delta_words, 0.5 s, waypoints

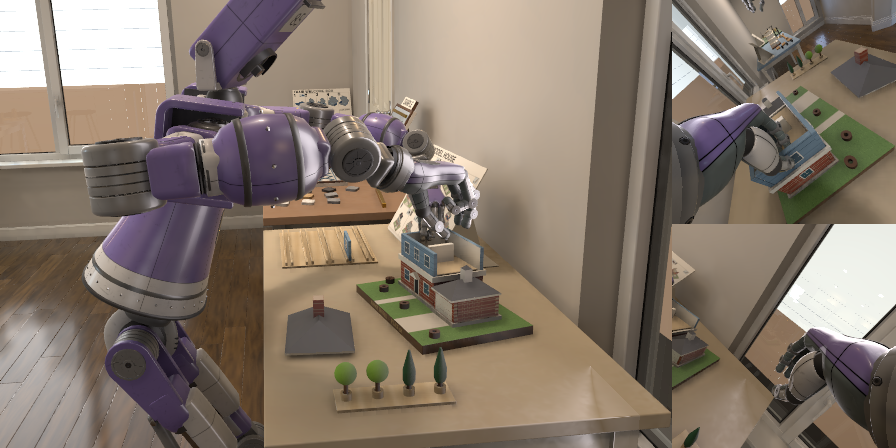R 167 275 969, 38 91 19, 81 -42 40, 18, tips 15 30 125, 24 63 125, 6 63 125, -10 41 66. L 200 459 1534, -2 100 -4, -20 4 98, 5, tips 15 -36 125, 24 -57 125, 6 -55 126, -10 -41 62. Base. Camera 592, -1 27 96, 100 2 0

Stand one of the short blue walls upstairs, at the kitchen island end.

R open 1t500500500i500499500m500500500r500500500 L down 1 open 3t500502499i500499500m500498500r500500499 B500500500
